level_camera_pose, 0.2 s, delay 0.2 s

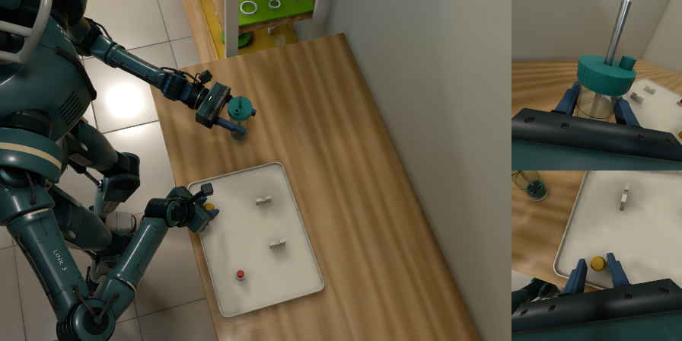R -60 1367 551, 43 81 40, 69 -1 -73, 36. L 32 1315 769, 90 9 -43, -43 0 -90, 53. Base. Camera 1404, 4 90 43, 100 -4 0
R485842388543581540569499427036 L508829442590509457457500410053 B500500500

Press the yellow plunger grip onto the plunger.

R485844388543581540569499427036 L508829442590509457457500410043
